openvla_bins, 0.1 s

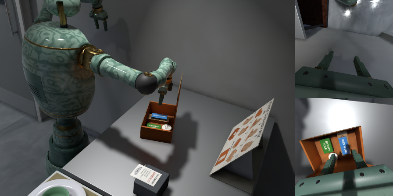R 76 11 1531, -14 83 54, 19 -52 83, 51. L -311 -476 1881, 8 75 66, -83 -32 46, 64. Base. Camera 980, 6 -84 -54

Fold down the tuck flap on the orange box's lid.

128 128 128 128 128 128 119 128 128 128 128 128 128 148 129 129 125
